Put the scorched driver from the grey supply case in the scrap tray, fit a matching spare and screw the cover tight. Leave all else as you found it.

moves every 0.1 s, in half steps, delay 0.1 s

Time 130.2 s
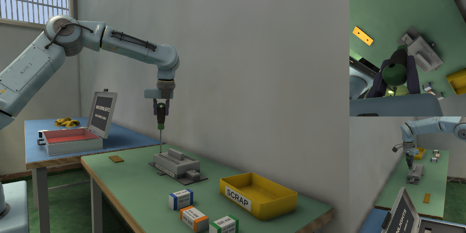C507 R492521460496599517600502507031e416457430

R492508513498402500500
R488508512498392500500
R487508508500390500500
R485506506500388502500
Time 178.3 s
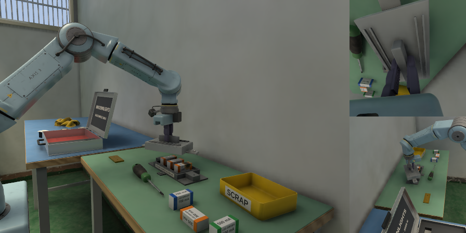C507 R495544455500600500542500591013e424463430

R467498562500440500500
R467498562500440500500
R467500562500440500500
R469500562500440500500
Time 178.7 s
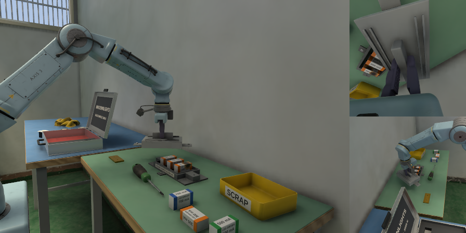C507 R487544469500600500497500600013e421462432

R472506554500446500500
R475514545500452500500
R483526532500462500500
R491538519500472500500
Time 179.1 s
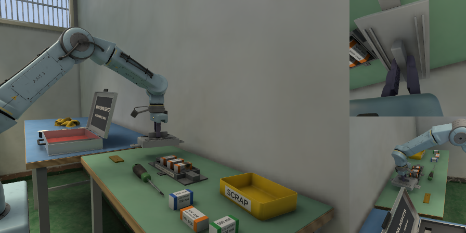C507 R482546480501600500458500591013e421464435

R497546508500480500500
R498550502500486500500
R500542500500490500500
R500528500500496500514
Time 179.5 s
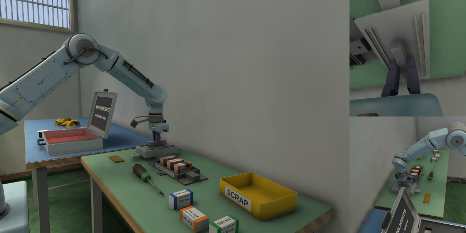C507 R481557482500600500445500584013e424467437

R498514498
R500506500500500500500
hold
hold
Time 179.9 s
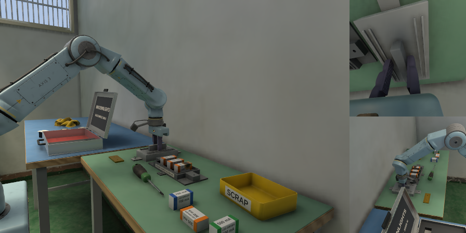C507 R481560482501600500444500583027e425469438

hold
R500464500
R501432494500500500503
R513438468498500502500
R531468438497500506504
